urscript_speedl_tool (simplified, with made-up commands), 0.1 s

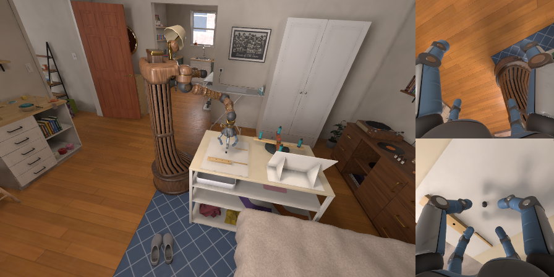R 232 880 1333, 0 100 0, 99 0 -13, 86, tips 0 -52 179, 53 0 179, 0 53 179, -53 0 179. L -406 712 2456, 0 100 0, 99 0 14, 195, tips 0 110 179, 110 0 179, 0 -110 179, -110 0 179. Base. Camera 1790, 3 53 85, 100 -6 0

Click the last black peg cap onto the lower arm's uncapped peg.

right: speedl(in_tool([0.003, 0.007, 0.055, -0.02, -0.04, 0.23]), a=5)
right: rq_move(169)
right: set_thumb([0.000, 0.044, 0.000])
right: set_index([-0.048, 0.000, -0.001])
right: set_middle([0.000, -0.044, -0.001])
right: set_ring([0.040, 0.000, 0.000])
left: speedl(in_tool([0.000, 0.000, 0.000, 0.00, 0.00, 0.00]), a=5)
left: rq_move(0)
left: set_thumb([0.000, 0.000, 0.000])
left: set_index([0.000, 0.000, 0.000])
left: set_middle([0.000, 0.000, 0.000])
left: set_ring([0.000, 0.000, 0.000])
set_base([0.000, 0.000, 0.00])
